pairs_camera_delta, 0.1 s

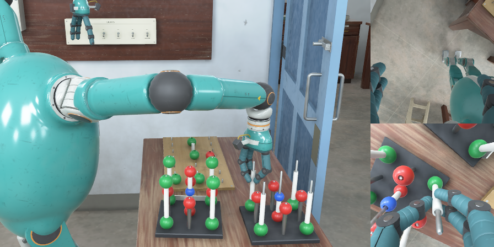R 192 150 1206, -1 94 34, -63 -27 73, 0, tips 0 -7 145, 12 11 146, -12 7 146. L -398 -332 1705, 0 94 34, 61 27 -74, 126, tips 0 75 145, 12 -74 147, -12 -74 147. Base. Camera 657, 1 -94 -34

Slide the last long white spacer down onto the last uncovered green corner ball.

R: position x=+0 y=+1 z=-1 rotation rx=-0.1 ry=+0.0 rz=+0.1 thumb thumb_x=+0 thumb_y=-1 thumb_z=-1 index index_x=+0 index_y=-2 index_z=+0 middle middle_x=+0 middle_y=+1 middle_z=-1 | L: position x=+0 y=+0 z=+0 | base forward=+0 left=+0 turn_left=+0.0
